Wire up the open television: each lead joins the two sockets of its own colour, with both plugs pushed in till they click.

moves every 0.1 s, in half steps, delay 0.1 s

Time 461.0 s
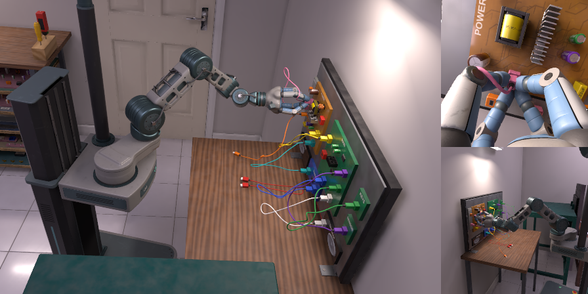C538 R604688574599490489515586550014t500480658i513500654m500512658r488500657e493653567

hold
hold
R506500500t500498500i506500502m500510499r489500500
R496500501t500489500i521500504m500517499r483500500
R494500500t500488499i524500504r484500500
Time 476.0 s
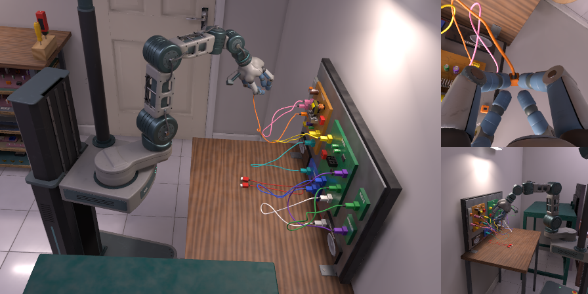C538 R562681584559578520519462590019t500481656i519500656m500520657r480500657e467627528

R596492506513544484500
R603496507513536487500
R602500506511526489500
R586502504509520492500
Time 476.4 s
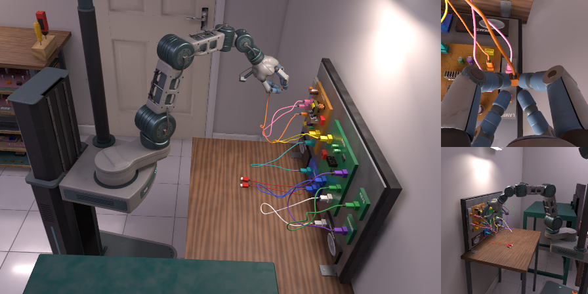C538 R581678585570571507542451576019t500481656i519500656m500520657r480500657e478631541

R565502503507514493500
R537500503
hold
hold
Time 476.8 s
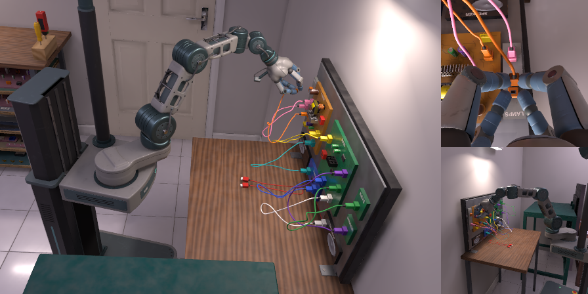C538 R595678585574568503548445569019t500481656i519500656m500520657r480500657e488637547

R500500500499500499500
hold
hold
hold
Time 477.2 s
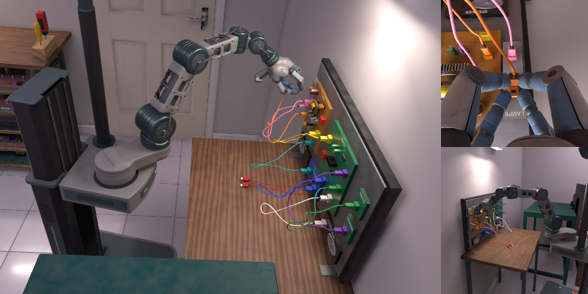C538 R596678585574567503547445569019t500481656i519500656m500520657r480500657e488637548

R516492499e514498506
R533486499499502501500e531512514
R537490497e537522517
R528498497499500501500e527524513
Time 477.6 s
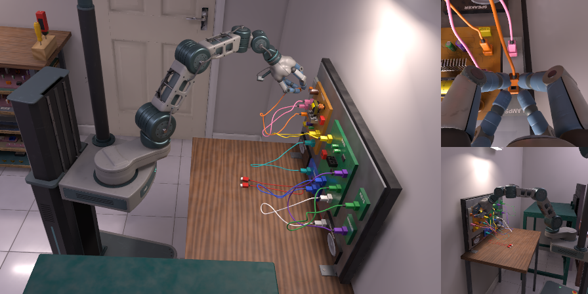C538 R598677585574567502547445569019t500481656i519500656m500520657r480500657e491638549

R518498499
R510498499
R507500499
R507498499
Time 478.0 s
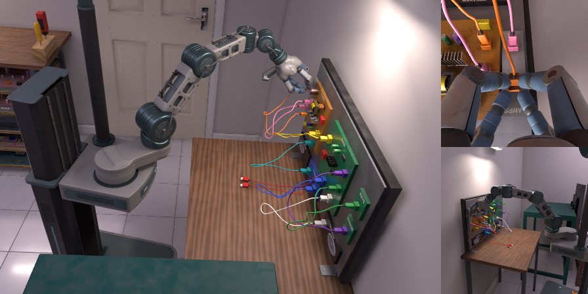C538 R603676585573568502548446569019t500481656i519500656m500520657r480500657e495642551

R507498499
R507498499
R507498499
R507496499
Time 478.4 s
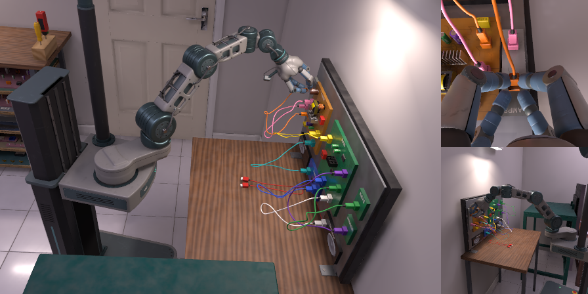C538 R604676585573568502548446569019t500481656i519500656m500520657r480500657e496643552

R507496499
R508494500
R510496499
R511498500
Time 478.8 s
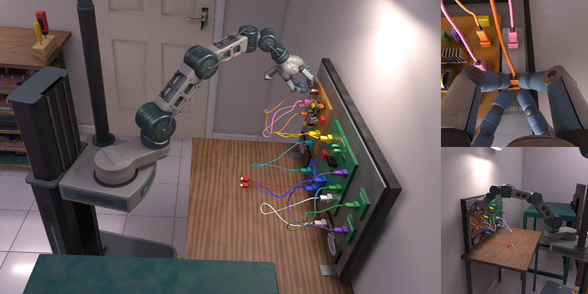C538 R605675585573568502548447569019t500481656i519500656m500520657r480500657e497644553

R514500500
R517500500
R520502500
R523502500
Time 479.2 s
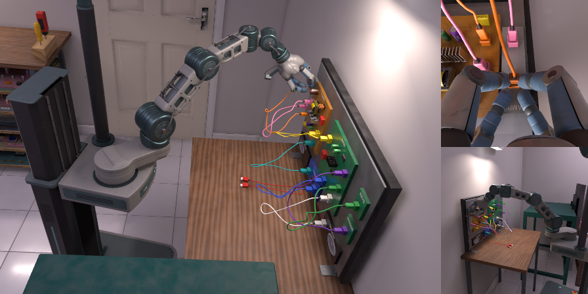C538 R605675585573569502549447569020t500481656i518500656m500520657r480500657e498646553

R517504500
R518504499m500504502r498500502
R518504499
Rr496500502
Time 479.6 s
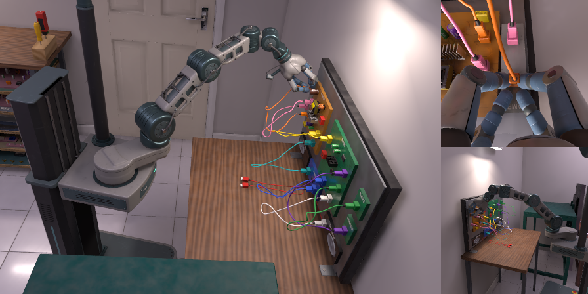C538 R607675585573568502548447569017t500481656i518500655m500517656r482500656e500648555

Rm500509504r492500504
Rm500513505r488500505
Rm500518506r484500506
Rm500522507r480500507
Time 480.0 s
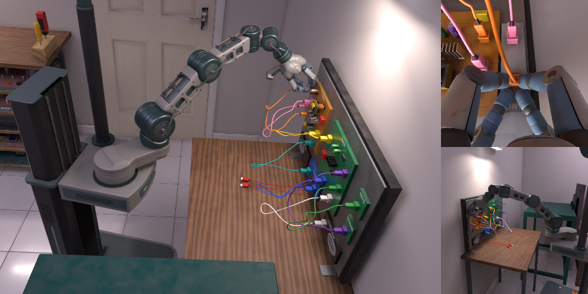C538 R607674585573568502548447569016t500481656i518500655m500516656r484500656e501649555

Rm500523507r477500507
hold
hold
hold
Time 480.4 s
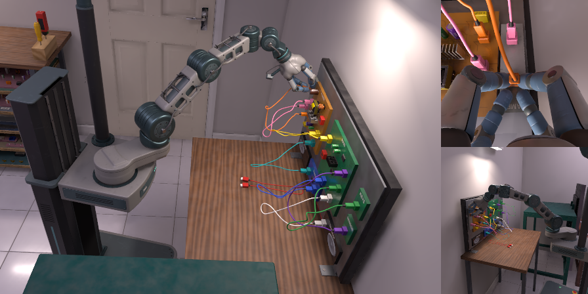C538 R606675585573568502548447569018t500481656i518500655m500518656r482500657e500649555

hold
hold
R508504497
R497502497
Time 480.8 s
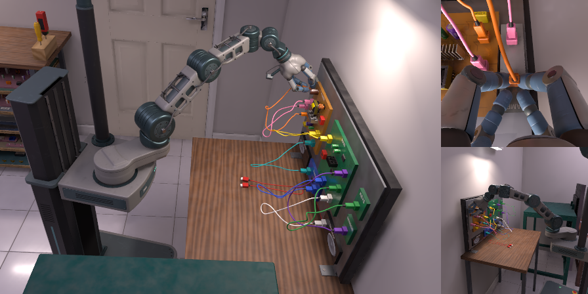C538 R606675585573568502548447569019t500481656i518500655m500518656r482500657e500649555

R487504496500500494500
R483508494499498487500
R477516494499494476500m500490496r511500496
R475526494496492467500m500481493r520500492
